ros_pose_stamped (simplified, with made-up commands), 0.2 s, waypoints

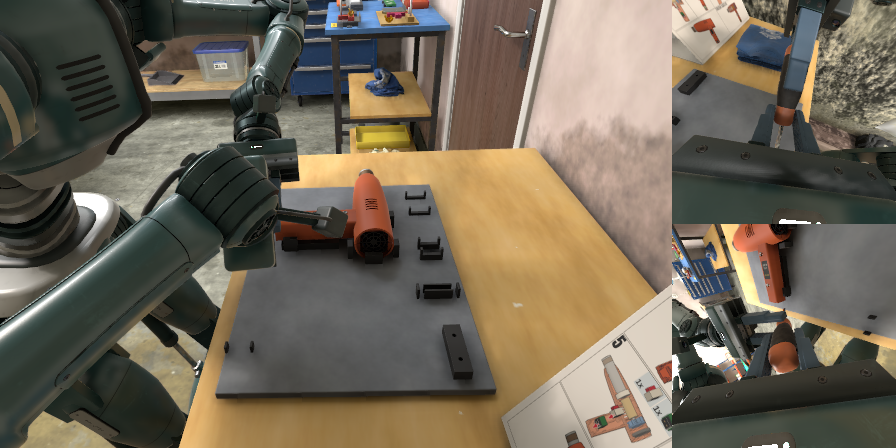R 314 -129 188, -8 76 -64, 7 -64 -76, 30. L 310 -90 162, 9 -86 -50, -99 -11 0, 26. Base. Camera 419 -579 497, -2 82 -57, 100 -1 -4
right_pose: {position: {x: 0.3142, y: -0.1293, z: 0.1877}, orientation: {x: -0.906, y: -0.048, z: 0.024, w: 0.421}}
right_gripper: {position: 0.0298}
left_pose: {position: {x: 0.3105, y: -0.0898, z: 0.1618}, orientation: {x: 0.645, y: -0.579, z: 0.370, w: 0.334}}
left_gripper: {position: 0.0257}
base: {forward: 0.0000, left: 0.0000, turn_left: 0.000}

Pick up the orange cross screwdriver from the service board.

right_pose: {position: {x: 0.3144, y: -0.1298, z: 0.1881}, orientation: {x: -0.905, y: -0.044, z: 0.025, w: 0.421}}
right_gripper: {position: 0.0182}
left_pose: {position: {x: 0.3099, y: -0.0899, z: 0.1619}, orientation: {x: 0.645, y: -0.581, z: 0.368, w: 0.333}}
left_gripper: {position: 0.0437}
base: {forward: 0.0003, left: 0.0002, turn_left: 0.000}
